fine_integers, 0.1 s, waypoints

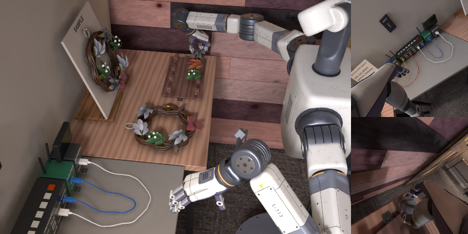R 458 -689 37, 3 0 -100, -86 -51 -3, 35, tips 15 21 124, 24 72 126, 6 70 125, -10 40 64, -21 39 58. L 381 402 283, 0 0 -100, -100 0 0, 96, tips 15 12 123, 21 -106 124, 4 -106 125, -13 -107 122, -28 -104 102. Base. Camera 371 1054 1141, 8 -75 -66, -99 -12 1
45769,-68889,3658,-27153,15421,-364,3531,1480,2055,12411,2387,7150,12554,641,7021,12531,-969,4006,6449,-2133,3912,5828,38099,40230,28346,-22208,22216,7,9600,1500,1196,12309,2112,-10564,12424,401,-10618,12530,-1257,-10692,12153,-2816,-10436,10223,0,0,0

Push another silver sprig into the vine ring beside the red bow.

45766,-68880,3658,-27154,15420,-362,1954,1600,3096,12203,2338,6568,12422,634,6576,12380,-971,4004,6308,-2037,3910,5641,38067,40189,28393,-22208,22216,10,9600,1500,1195,12310,2112,-10563,12425,401,-10617,12531,-1257,-10692,12153,-2816,-10435,10223,-2,-4,-1
